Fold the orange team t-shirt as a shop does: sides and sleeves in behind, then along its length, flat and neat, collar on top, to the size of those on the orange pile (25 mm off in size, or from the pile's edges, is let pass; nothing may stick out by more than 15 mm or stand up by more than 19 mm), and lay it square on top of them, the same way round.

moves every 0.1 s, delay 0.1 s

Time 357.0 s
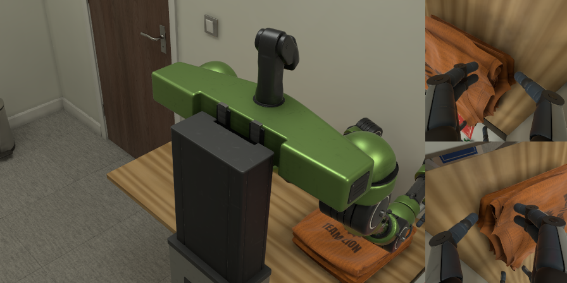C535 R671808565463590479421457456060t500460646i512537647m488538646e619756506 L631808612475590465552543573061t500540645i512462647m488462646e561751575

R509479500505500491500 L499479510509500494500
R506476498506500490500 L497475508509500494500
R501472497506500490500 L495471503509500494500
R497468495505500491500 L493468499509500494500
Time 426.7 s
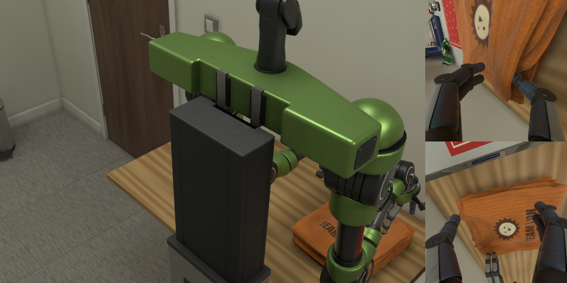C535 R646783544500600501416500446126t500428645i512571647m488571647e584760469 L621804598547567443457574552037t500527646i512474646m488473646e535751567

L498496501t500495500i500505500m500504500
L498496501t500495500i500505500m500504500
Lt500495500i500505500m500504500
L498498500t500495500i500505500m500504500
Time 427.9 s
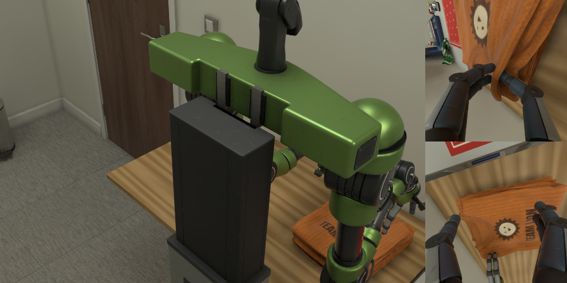C535 R646783544500600501416500446126t500428645i512571647m488571647e584760469 L620804599547567443457574552004t500510646i512491647m488488647e534751567

Lt500493499i500507499m500507499
Lt500498499i500508499m500508499
Lt500498498i500504498m500509498
hold
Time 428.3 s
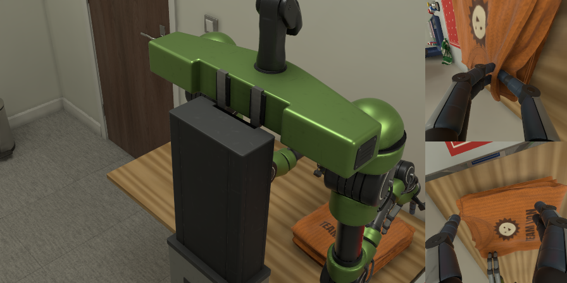C535 R646783544500600501416500446126t500428645i512571647m488571647e584760469 L620805600547567443457574552002t500510648i512492649m488490648e534751567

Lt500490496i500508496m500506497
Lt500482493i500514495m500510495
Lt500476489i500519492m500516492
Lt500475487i500520490m500518491
Li500520490
L499498499t500476487
L499494498
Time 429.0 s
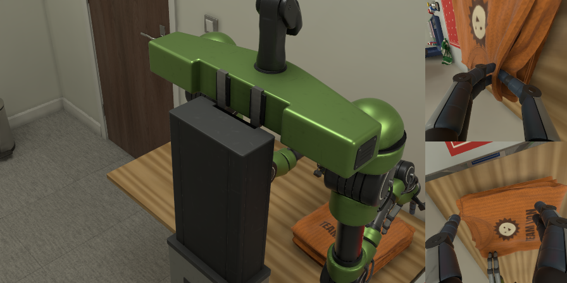C535 R646783544500600501416500446126t500428645i512571647m488571647e584760469 L620805600547567443457574552000t500510647i512493648m488492648e534751567

L499490497
L499486495501500501500
L498483493
L498481491501500501500
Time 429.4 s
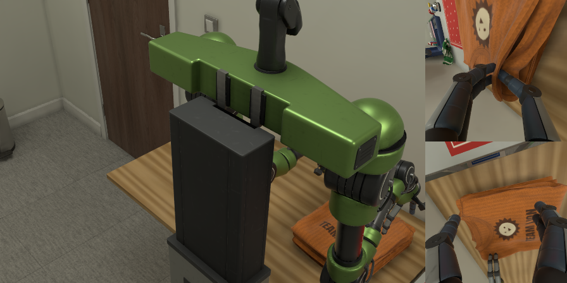C535 R646783544500600501416500446126t500428645i512571647m488571647e584760469 L620802599547568443457574552000t500510647i512493648m488492648e534751567

L497479489501500501500
L496479487502500501500
L496480486
L495482484501499501500
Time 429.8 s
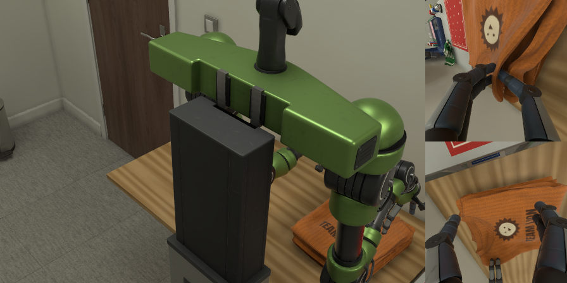C535 R646783544500600501416500446126t500428645i512571647m488571647e584760469 L619796595546569445456572553000t500510647i512493648m488492648e533752565

L495483483
L495485481500498500500
L495486481
L494488481500498500500
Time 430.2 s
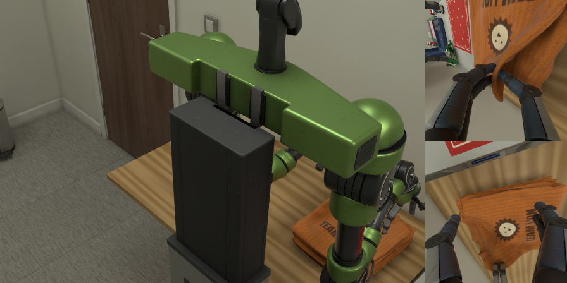C535 R646783544500600501416500446126t500428645i512571647m488571647e584760469 L617791590547570446455571553000t500510647i512493648m488492648e531754562

L494490482500498500500
L494492483499498500500
L495493485
hold
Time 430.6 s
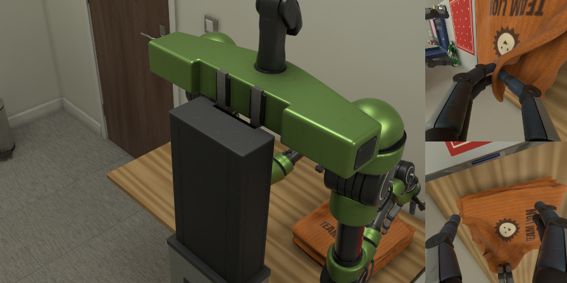C535 R646783544500600501416500446126t500428645i512571647m488571647e584760469 L616788585548570447453571552000t500510647i512493648m488492648e528755558

L498497494
hold
hold
hold
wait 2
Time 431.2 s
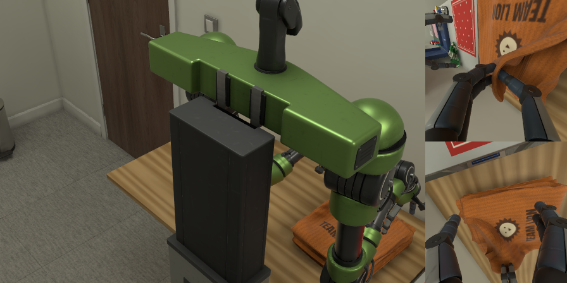C535 R646783544500600501416500446126t500428645i512571647m488571647e584760469 L615787583548569447453572551000t500510647i512493648m488492648e527756557

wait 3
R502498504500500501500t500507500i500493500m500494500 L499499497500499500500
R505496508499500503500t500512500i500488500m500489500 L498499493
R508494513499500504500t500512500i500488500m500489500 L497498490
R510493516499500505500t500511500i500489500m500490500 L496498488500499499500
R511493519499500506500t500511500i500489500m500490500 L495498486
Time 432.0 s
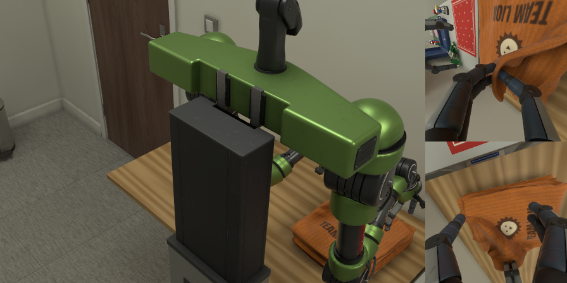C535 R647783546498600500416498446108t500437646i512562647m488562647e586760473 L615787582548569447453572551000t500510647i512493648m488492648e526756556

R511493521499500507500t500511500i500488500m500490500 L495498484500499499500
R510493523499499508500t500511500i500489500m500490500 L494498483
R510494524499499508500t500511500i500488500m500490500 L494499482499499500500
R509495525499500509500t500504500i500495500m500489500 L494499481499498500500
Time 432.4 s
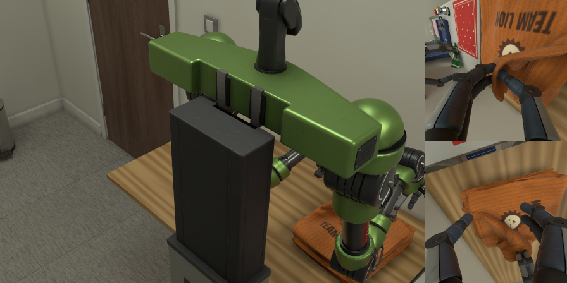C535 R651781553490599499416491446078t500452646i512546647m488549647e593757481 L613786577550569447453572551000t500510647i512493648m488492648e523758553

R508496526499500509500t500505500i500495500m500496500 L493500481
R506498527499500510500m500495500 L493500480499499499500
R504499526500499510500t500505499i500496499m500498499 L493501481499499499500
R502500527500499510500t500501500i500499500 L493503482
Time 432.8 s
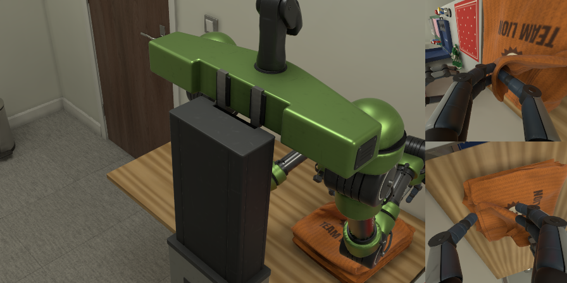C535 R653780561479598497418481446063t500459646i512539647m488541647e600752490 L612786571551569448452573549000t500510647i512493648m488492648e519759550

R500501526500499509500m500499500 L493504482
R499502526500499509500 L493506483
R497502525500499508500 L493508484499499499500
R496503523500499508500 L493508486
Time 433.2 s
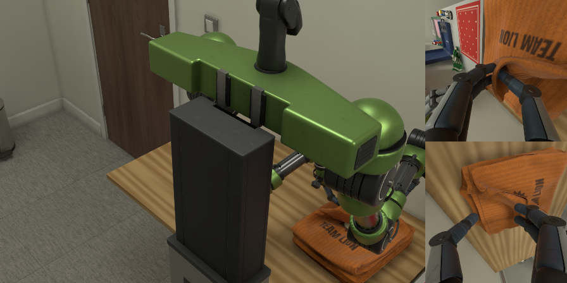C535 R654780569470595496421473445061t500461646i512538647m488539647e606747497 L610787566551568448452573548000t500510647i512493648m488492648e515760547

R495503521501499507500 L493508486
R495503518501499506500 L494507488
R495503515501500505500 L495507490
R496501510500500504500
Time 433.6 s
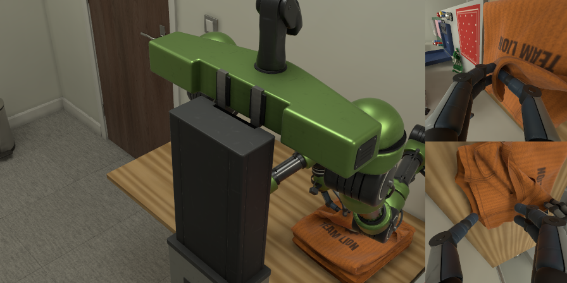C535 R653781577462592496424466444061t500460646i512538647m488538647e609743503 L608790561552567448452574547000t500510647i512493648m488492648e511760545

R497501505 L498502496
hold
hold
hold
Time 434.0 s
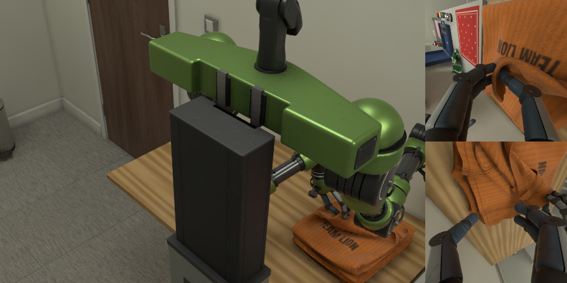C535 R652782580458590496426463444061t500460646i512538647m488538647e611741505 L607792560552567448452574547000t500510647i512493648m488492648e510761544

hold
R495500501t500504500i500496500m500496500
R489501502500500501500t500512500i500488500m500488500
R484502503t500512500i500488500m500488500
R481503504500499502500t500513500i500488500m500487500
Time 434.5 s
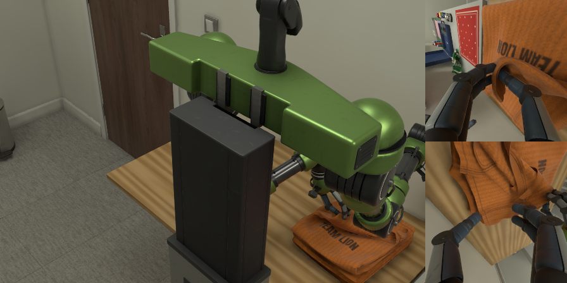C535 R650782581457590496426463444047t500468646i512532647m488531647e610742505 L607792559552567448452574547000t500510647i512493648m488492648e510761544

R478505504500499502500i500492500
R476506504499499503500t500506498i500495499m500495499
R474509504t500504500i500497500m500496500
R473511504499500503500t500505499i500497499m500496499
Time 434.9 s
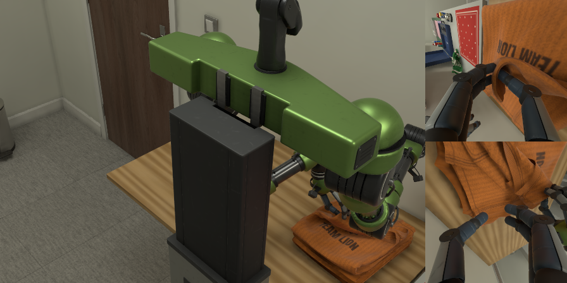C535 R643784582455589495428461443027t500478645i512522646m488522647e607743505 L607792559552567448452574547000t500510647i512493648m488492648e510761544

R473513504500500503500t500510497i500492498m500492498
R472514504500499503500t500501500i500499500m500498500
R472515504500499503500t500506498i500495499m500494499
R471517503499499503500t500496502i500501501m500502501
